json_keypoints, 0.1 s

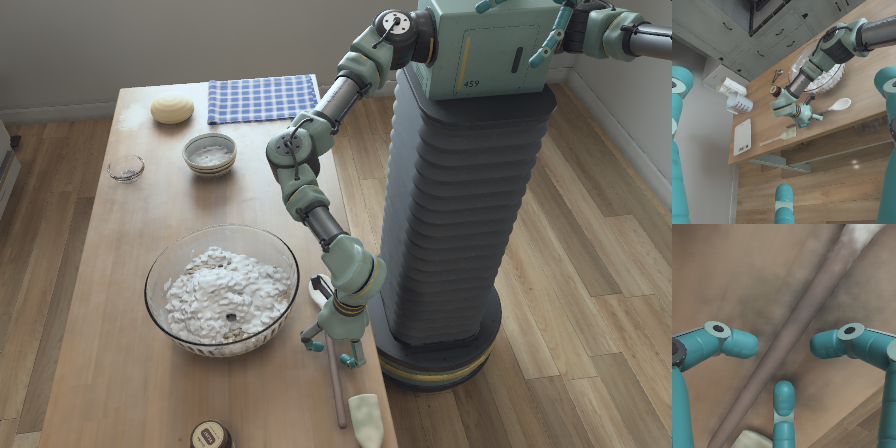R 565 -420 937, -1 -17 -99, 0 99 -17, 44, tips 0 -30 133, 26 15 133, -26 15 133. L 325 -100 1481, 26 -87 -41, -96 -18 -22, 142, tips 0 82 147, 71 -41 147, -71 -41 147. Camera 1132 -502 1891, -68 10 -72, 14 99 0
{"right": {"points": [565.6, -399.3, 1055.3, 564.5, -451.0, 942.5, 564.8, -388.2, 931.7], "thumb": [0.0, -29.8, 132.9], "index": [25.9, 14.9, 132.6], "middle": [-25.9, 14.8, 132.6]}, "left": {"points": [293.6, 4.9, 1531.1, 247.8, -114.7, 1463.4, 402.9, -84.7, 1499.6], "thumb": [0.0, 82.0, 146.6], "index": [71.1, -41.0, 146.5], "middle": [-71.1, -41.0, 146.5]}}

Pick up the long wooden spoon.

{"right": {"points": [565.7, -399.4, 1050.6, 564.8, -451.4, 937.8, 565.1, -388.1, 926.9], "thumb": [0.0, -30.5, 132.8], "index": [26.1, 15.1, 132.8], "middle": [-26.1, 15.0, 132.8]}}
